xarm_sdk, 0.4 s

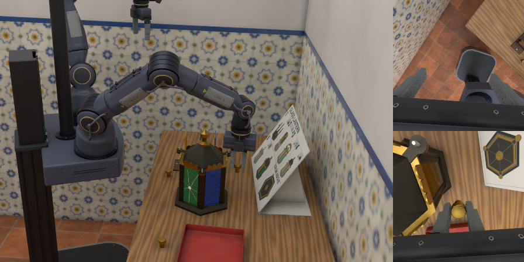R 522 -386 181, 0 0 -100, 88 -47 0, 25. L 341 349 472, 0 0 -100, 22 -98 0, 110. Camera -126 -1804 1040, 30 86 -43, 95 -31 4
right.set_servo_cartesian([522.2, -386.1, 181.2, -179.7, 0.0, 61.7])
right.set_gripper_position(191)
left.set_servo_cartesian([341.2, 348.8, 471.7, 179.9, 0.2, 12.5])
left.set_gripper_position(850)

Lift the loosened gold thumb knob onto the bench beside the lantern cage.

right.set_servo_cartesian([517.6, -438.8, 115.2, -180.1, 0.4, 18.6])
right.set_gripper_position(152)
left.set_servo_cartesian([341.5, 348.6, 471.7, 179.9, 0.2, 12.5])
